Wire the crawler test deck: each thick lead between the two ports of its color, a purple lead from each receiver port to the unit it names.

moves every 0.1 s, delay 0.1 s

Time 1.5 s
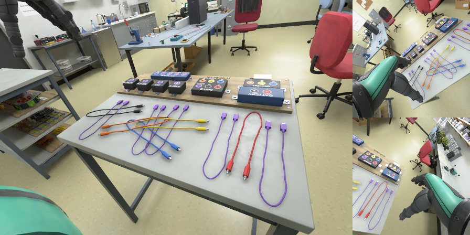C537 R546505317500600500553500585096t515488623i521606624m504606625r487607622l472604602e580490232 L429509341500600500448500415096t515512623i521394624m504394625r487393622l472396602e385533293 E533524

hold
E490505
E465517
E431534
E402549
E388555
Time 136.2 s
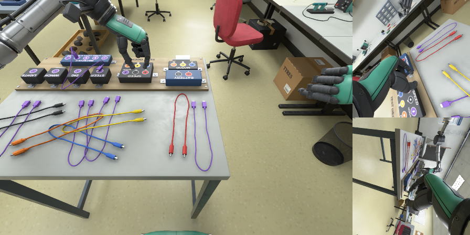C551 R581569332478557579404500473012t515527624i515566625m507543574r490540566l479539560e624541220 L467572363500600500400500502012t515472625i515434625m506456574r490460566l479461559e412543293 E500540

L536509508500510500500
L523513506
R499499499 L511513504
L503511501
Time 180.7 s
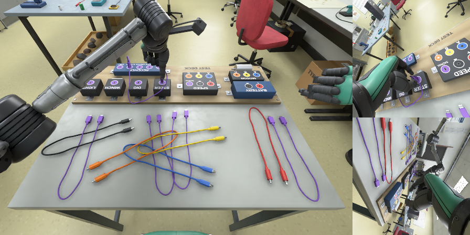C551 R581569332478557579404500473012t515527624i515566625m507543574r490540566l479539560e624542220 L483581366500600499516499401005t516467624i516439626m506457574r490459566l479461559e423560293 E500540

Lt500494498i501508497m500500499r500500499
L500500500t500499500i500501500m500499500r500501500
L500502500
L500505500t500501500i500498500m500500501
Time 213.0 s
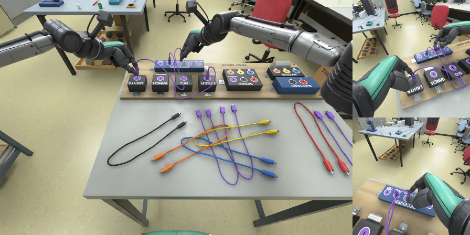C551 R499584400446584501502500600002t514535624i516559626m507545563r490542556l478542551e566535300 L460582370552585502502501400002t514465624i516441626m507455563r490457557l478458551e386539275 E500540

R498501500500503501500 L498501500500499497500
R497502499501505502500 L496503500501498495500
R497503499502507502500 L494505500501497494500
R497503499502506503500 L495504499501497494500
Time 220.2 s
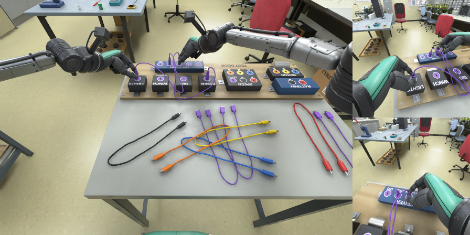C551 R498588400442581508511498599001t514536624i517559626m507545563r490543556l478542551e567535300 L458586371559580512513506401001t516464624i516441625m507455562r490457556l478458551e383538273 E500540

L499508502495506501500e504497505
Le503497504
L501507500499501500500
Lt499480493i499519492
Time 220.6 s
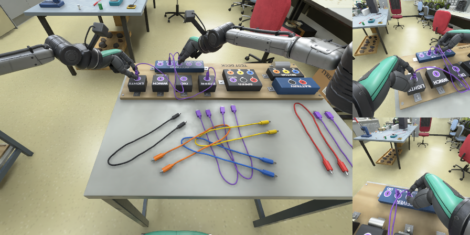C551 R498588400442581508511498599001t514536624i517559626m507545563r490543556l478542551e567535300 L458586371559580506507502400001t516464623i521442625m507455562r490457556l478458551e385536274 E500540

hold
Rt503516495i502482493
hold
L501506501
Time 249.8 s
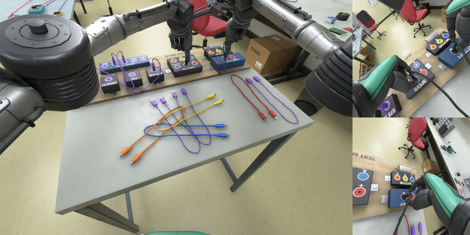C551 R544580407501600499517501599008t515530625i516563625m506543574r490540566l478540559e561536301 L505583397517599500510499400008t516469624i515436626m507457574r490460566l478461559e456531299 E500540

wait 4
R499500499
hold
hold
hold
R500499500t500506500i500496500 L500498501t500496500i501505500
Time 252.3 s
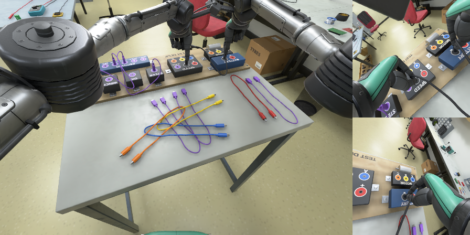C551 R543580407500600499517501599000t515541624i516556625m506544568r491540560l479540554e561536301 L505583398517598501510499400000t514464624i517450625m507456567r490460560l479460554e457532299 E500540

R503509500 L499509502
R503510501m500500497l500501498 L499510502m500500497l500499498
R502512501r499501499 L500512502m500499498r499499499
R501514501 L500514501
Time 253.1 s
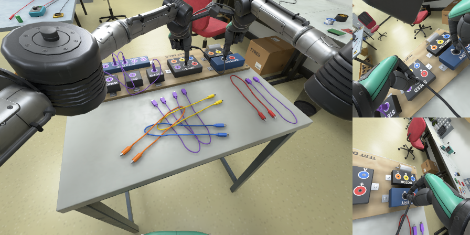C551 R544582408500600500517500599000t515541624i516556625m506545563r490542556l478541551e562538302 L505585399518598502510500400000t514462624i517451625m507455563r490458557l478459551e458533300 E500540

hold
R501512501 L498512501
R501506502 L498506502
R501503502 L498503502
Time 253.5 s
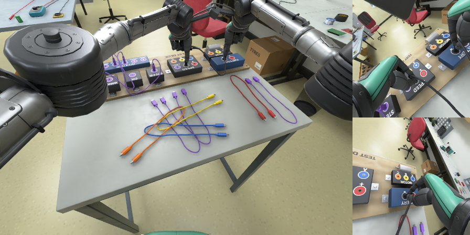C551 R544582407500600500517500599000t515541624i516556625m506545563r490542556l478542550e562538302 L505585399517598502510500400000t514462624i517451625m507455563r490458556l478458551e459534299 E500540

hold
R500503501
hold
hold
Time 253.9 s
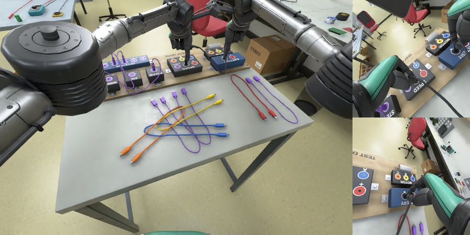C551 R544581407500600499517501599000t515541624i516556625m506545563r490542556l478542550e562537301 L505584398517599501510499400000t517459623i517451625m507455563r490458556l478458551e458533299 E500540

Lr500499499
hold
Le498506500
hold
Le499509500
hold
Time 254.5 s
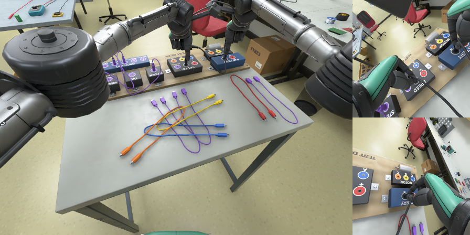C551 R544582407500600499517501599000t515541624i516556625m506545563r490542556l478542550e562537301 L505584398517599501510499400000t517460623i517451625m507455563r490457556l478458551e458534299 E500540

Le500510500
hold
Le501511499
hold
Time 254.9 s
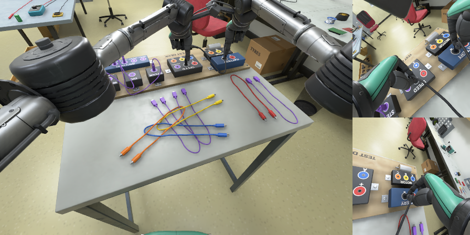C551 R544581407500600499517501599000t515541624i516556625m506545563r490542556l478542550e562537301 L505584398517599501510499400000t517460623i517451625m507455563r490457556l478458551e458537299 E500540

Le503510498
hold
Le504509498
hold
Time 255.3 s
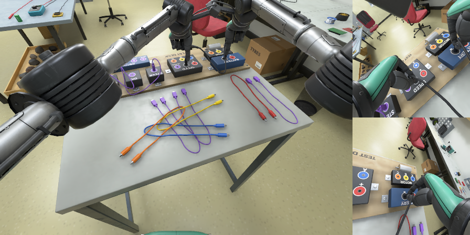C551 R544582407500600499517501599000t515541624i516556625m506545563r490542556l478542550e562537301 L505584398517599501510499400000t517460623i517451625m507455563r490457556l478458551e460540298 E500540

hold
hold
R500502500r500501500 L498503500
R500501500t502514494i502486494m500500502r500500501l500499501 L499501500t499489496i502511495m500501502r500501502l500501501
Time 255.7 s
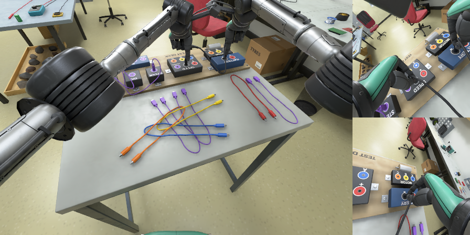C551 R544581407500600499517501599000t515541624i516556625m506545563r490542556l478542550e562537301 L505584398517599501510499400000t517460623i517451625m507455563r490457556l478458551e460541298 E500540

R500500500t501499498i500498498m500497504r500499504l501498505 L499501500t499502499i500497499m500501506r500502506l500501503
R500498500t500488500i499508500m500499509r500498508 L500499500t498511501i498485501m500501510l501503506
R500491500t500487500i499510500m500499505r500499505l501499507 L499492500t498512501i498484501m499499507r500501508l501501505e499492501
R499482499t500488501i499511501m500500503 L500483499t498512501i498485501e497487502
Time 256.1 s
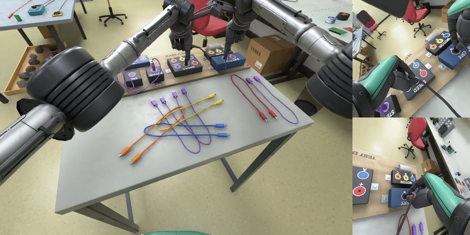C551 R544581406501600499517501599001t515535624i516560625m506543569r490541562l479540555e562537300 L505584398517599500510499400001t516465623i516443625m507456570r490459561l478461555e460541297 E500540

R499470499t500495500i499505500m500500502r500500502l500500504 L498473498t499505501i499494500m500500502l500500502e493485503
R500464497500499500500i500501500 L496467496500501500500i500498500m500502502l500500502e487485504
R501459490502495499500m500500502r500500502e524483495 L488464492502504503500e467491507
R504460480503491497500m500500502r500500502 L481467486504507506500m500501501l500500502e453498508
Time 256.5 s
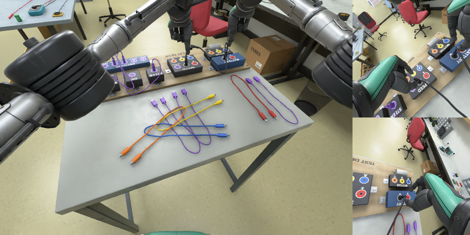C551 R544569406501600499516501599013t515527624i515567625m507543572r490541564l479539560e562532301 L504573397516599501509499400013t515473625i515433625m506456574r490460566l478461558e458536298 E500540

R506466470505486496500m500500502 L476474481506511509500
R506477462506480495500 L473481478508514512500
R507489455507476494500 L471488476509517515500
R504496451509472493500 L469491475511520518500
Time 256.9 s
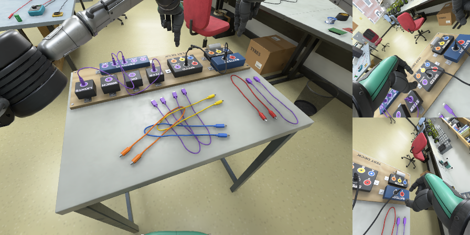C551 R546558394506600508494493600013t515527624i515567625m507543574r490541566l479540560e582530294 L494564390503600509493509401013t515473625i515433626m506457574r490459566l478461560e438536300 E500540

R500500450510469492500 L468492474512522520500
R493504451510468492500 L467492473512523520500
R486507453510468492500 L467492473512523520500
R479509456510468492500e526505470 L466495474512523520500
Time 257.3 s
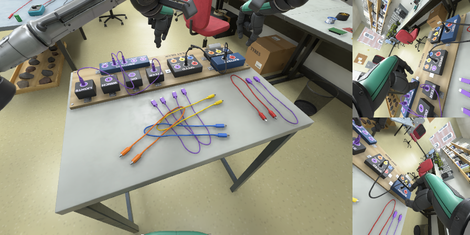C551 R546557376510596525454482587013t515527624i515567625m507543574r490541566l479540560e603535280 L481561380482595527461518410013t515473625i515433626m506457574r490459566l478461560e417538296 E500540

R475511458510468491500 L465497474513523520500
R473512460510468492500 L464499474513523520500
R472512461509467492500 L464499473513523521500
R472512462509467492500 L464500473512523521500
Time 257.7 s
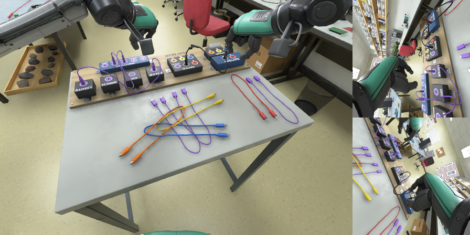C551 R536561360506590543420479556013t515527624i515567625m507543574r490541566l479540560e612537269 L467559370470581550430517430013t515473625i515433626m506457574r490459566l478461560e398539286 E500540

R472512463510467492500 L463500473512523520500
R472514463510468492500 L461500473511521518500
R471516464510468492500 L461500473509518516500
R468523464510469492500 L465500477507512511500
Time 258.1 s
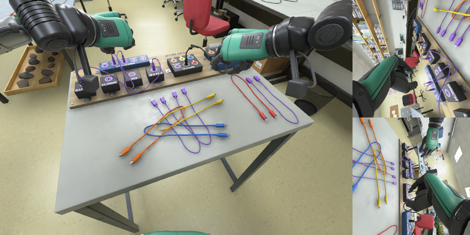C551 R525566345494583555402484513013t515527624i515567625m507543574r490541566l479540560e615539264 L453559360469563571410505456013t515473625i515433626m506457574r490459566l478461560e381538268 E500540

R466530465509471493500e497509503 L471500481504507506500
R467536470507477495500e496508506 L480500487502503503500
R471537476505485496500e493511509 L486499492
R476535483502493498500e493513509 L493500496
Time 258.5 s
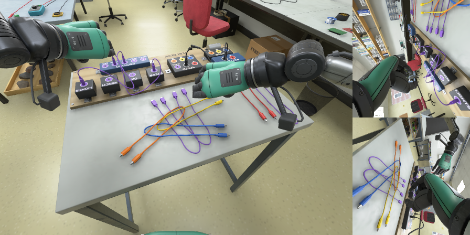C551 R512578333480577560403493476013t515527624i515567625m507543574r490541566l479540560e615542265 L443559353471557577406500465013t515473625i515433626m506457574r490459566l478461560e372537253 E500540

R481528488
R487519492500499500500
R491512494
R496506497
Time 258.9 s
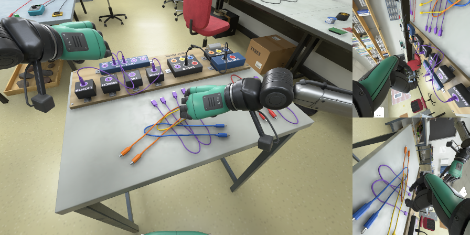C551 R505588328478577561404495472013t515527624i515567625m507543574r490541566l479540560e612547267 L441558352471557577406500465013t515473625i515433626m506457574r490459566l478461560e372536251 E500540

hold
hold
hold
B500497500
B502488500
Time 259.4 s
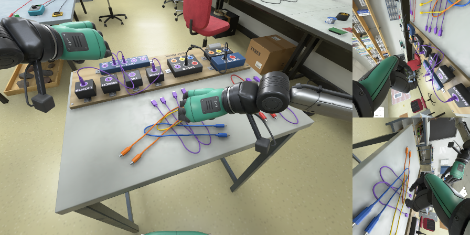C551 R504589327478577560404495472013t515527624i515567625m507543574r490541566l479540560e612547268 L441558352471557577406500465013t515473625i515433626m506457574r490459566l478461560e372536251 E500540

B504475500
B506460500
B507449500
B508440500
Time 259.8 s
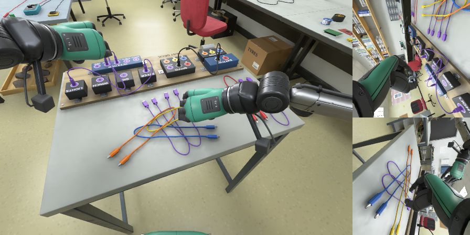C551 R505589327479577560404496472013t515527624i515567625m507543574r490541566l479540560e610547268 L441559352471557577406500465013t515473625i515433626m506457574r490459566l478461560e370536250 E500540

B509435500
B509432500
B509434500
B509438500
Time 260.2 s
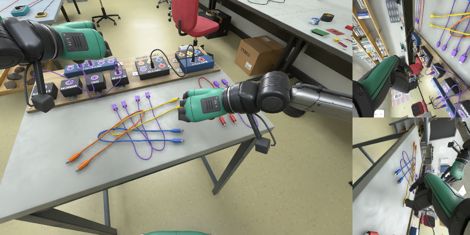C551 R504589327478577560404495472013t515527624i515567625m507543574r490541566l479540560e608547267 L441558352471557577406500465013t515473625i515433626m506457574r490459566l478461560e368536250 E500540

B508445500
L498500500 B507454500
B505467500
B503481500
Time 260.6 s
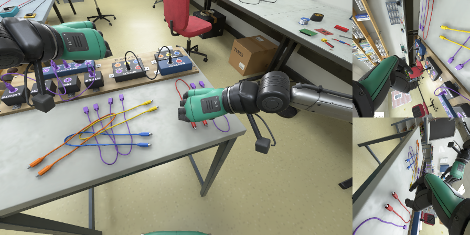C551 R504589327478577560404495472013t515527624i515567625m507543574r490541566l479540560e609547267 L441558352471557577406499465013t515473625i515433626m506457574r490459566l478461560e369536250 E500540

hold
hold
hold
hold
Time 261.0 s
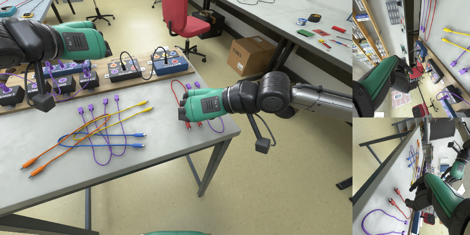C551 R504589327478577560404495472013t515527624i515567625m507543574r490541566l479540560e612547268 L441558352471557577406500465013t515473625i515433626m506457574r490459566l478461560e372536251 E500540

hold
R502505499t500501500i500499500
R502510498t500502500i500498500l500500499
R502516497500501500500t501508498i501492498m500500498r500500498l500500498
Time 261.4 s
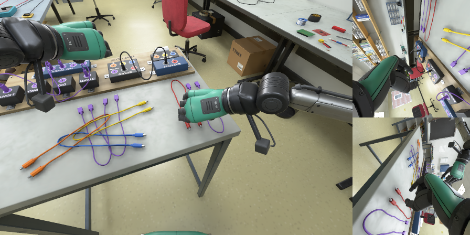C551 R504590327478577560404495472012t515527624i515566625m507543574r490541566l479540560e611547268 L441558352471557577406500465013t515473625i515433626m506457574r490459566l478461560e371536251 E500540

R503518497t501500500i500499500m500500501r500499500l500499500
R503519498t501506499i501494499m500500499r500500499l500500499
R502518499500500501500t499497501i499503501m500500501r500500501l500500501
R501514500t500503499i500497499l501500500
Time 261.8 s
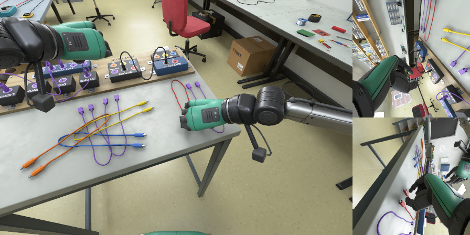C551 R505597326479577561404495473005t516532623i516561624m507543573r490540565l478539559e612550266 L441558352471557577406500465013t515473625i515433626m506457574r490459566l478461560e372536251 E500540

R501511499t499497501i499504501
R501507500t501497501
Rt502496502
Rt503495502
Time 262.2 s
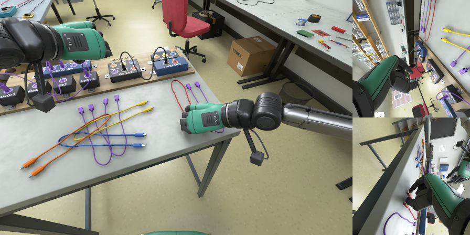C551 R506600327478576561404494473005t513533623i515562625m507543574r490540566l479539559e612551266 L441558352471557577406500465013t515473625i515433626m506457574r490459566l478461560e372536251 E500540

Rt503494502i499504501
Rt504493502
R500505501t503501501i500498501
R500504501t502502501
Rt502503501i500496501
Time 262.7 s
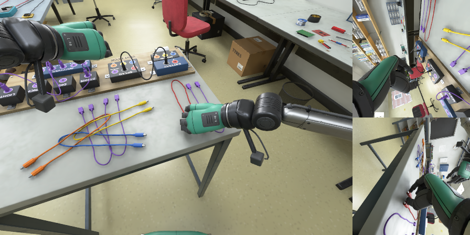C551 R505599326478576561404494473005t513532624i515562625m507543574r490540566l479539559e612551266 L441558352471557577406500465013t515473625i515433626m506457574r490459566l478461560e372536251 E500540

R500504502t503505500i501494500
Rt503506500i501493500
R501503501t502506500i501492499
Rt502504499i501494498
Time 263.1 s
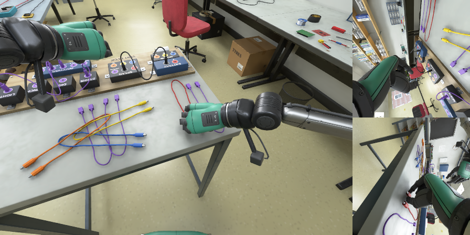C551 R505599326478576561404494473001t513535625i515559627m507543574r490540566l479539559e612551266 L441558352471557577406500465013t515473625i515433626m506457574r490459566l478461560e372536251 E500540

Rt503510496i502488495m500500498r500500498l500500499
Rt503516493i503481492m500500497r500500497l500500497
Rt503517494i504480492m500500497
Rm500500497r500500497l501500497
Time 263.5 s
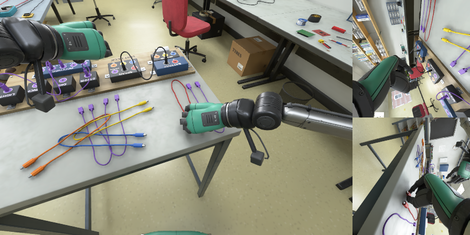C551 R505599326478576561404494473000t514537624i516559626m507543572r490540564l479539558e612551266 L441558352471557577406500465013t515473625i515433626m506457574r490459566l478461560e372536251 E500540

R501503501t503515495m500500497r500500497
R501497500499500498500t503514495m500500497l501501498
R500489500498500497500m500500497r499500497l500500498
R497475503498500495500
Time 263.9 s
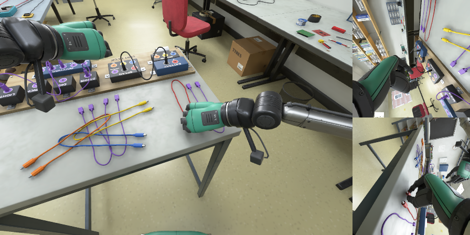C551 R505599327478576561404494473000t513539624i518558626m507543568r491540561l480539555e612551266 L441558352471557577406500465013t515473625i515433626m506457574r490459566l478461560e372536251 E500540

R493463506497500494500t504509497i499485495m500500497r500501497l500500498
R489455510494501494500t504505499i498490497m500500497
R487450514491503495500t505506499m500501498l500501499e482480529
R486447518489504497500t504508498i501491497m500501499r499501499l500501499e478477531
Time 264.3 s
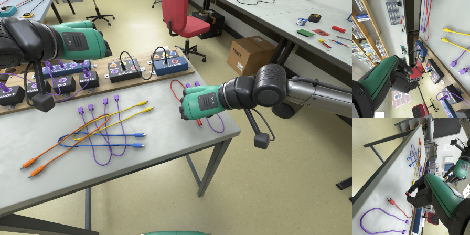C551 R503586329484580557404500473000t513537624i516557626m507543565r490541558l479540553e609547272 L441558352471557577406500465013t515473625i515433626m506457574r490459566l478461560e372536251 E500540

R487447519489505498500i501492497m500501499r499501499e476476529
R488447519489507498500
R489446519489510499500t501510497i502491497r500501499l500501500
R491446518490513499500t501512496i502489496
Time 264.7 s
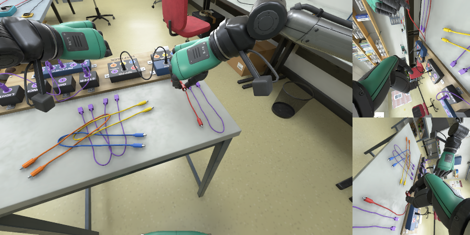C551 R498566335491589545402500480000t515535625i516557626m507545563r490542557l479541552e599537283 L441558352471557577406500465013t515473625i515433626m506457574r490459566l478461560e372536251 E500540

R492446518490514500500t501514495i502488495r500501499l500501499
R493445516490514500500t501515495i502486495e474468514
R494445515490515500500t500509497i501491497e474467511
R496444512492517500500t500508498i501492498e477465506
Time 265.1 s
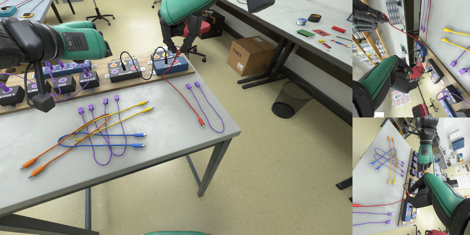C551 R495544342499595532400500498000t515537624i516557626m507545563r490543556l478542551e589527291 L441558352471557577406500465013t515473625i515433626m506457574r490459566l478461560e372536251 E500540

R498445509494520501500t501509497i502490497
R500443506496523501500t501508498i502491497
R501444503497524501500
R501445502497524501500i501491497r500500501l500500501
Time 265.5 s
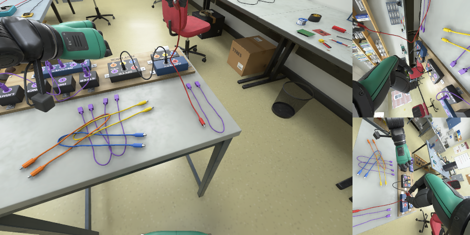C551 R494522346506597522403500525000t514536624i516557626m507545563r490543556l478542551e580513292 L441558352471557577406500465013t515473625i515433626m506457574r490459566l478461560e372536251 E500540

R502448502498523501500t501509497e480464491
R502454502498520501500i501492497
R502462501499516501500
R501474500499512501500
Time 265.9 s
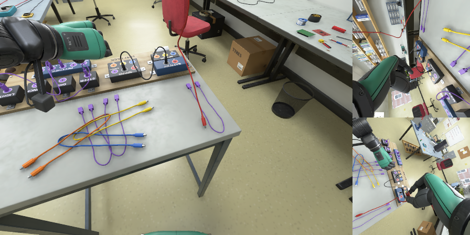C551 R495502346511598516416501554000t514536624i516557626m507545563r490543557l478542552e571499289 L441558352471557577406500465013t515473625i515433626m506457574r490459566l478461560e372536251 E500540

R501483500499508500500
R501491501499504500500
hold
R500499500
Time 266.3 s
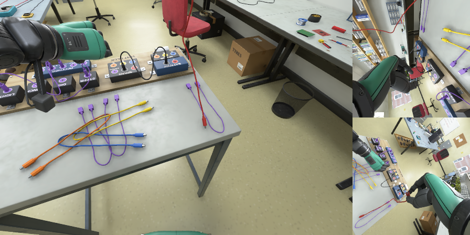C551 R495494346512598513423501564000t514536624i516557626m507545563r490543557l478542552e566494288 L441558352471557577406500465013t515473625i515433626m506457574r490459566l478461560e372536251 E500540

hold
hold
hold
hold
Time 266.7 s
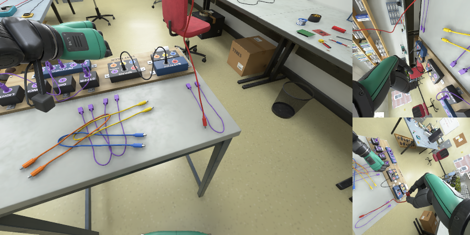C551 R495493346512599513423501564000t514536624i516557626m507545563r490543557l478542552e566494288 L441558352471557577406500465013t515473625i515433626m506457574r490459566l478461560e372536251 E500540

R499500500
hold
hold
hold
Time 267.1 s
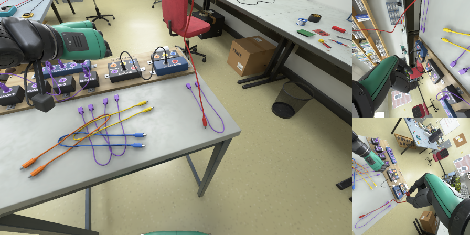C551 R495493347512598513423501564000t514536624i516557626m507545563r490543557l478542552e566494288 L441558352471557577406500465013t515473625i515433626m506457574r490459566l478461560e372536251 E500540

hold
R501494501498507503500
R503488502496515506500
R504483503494522509500
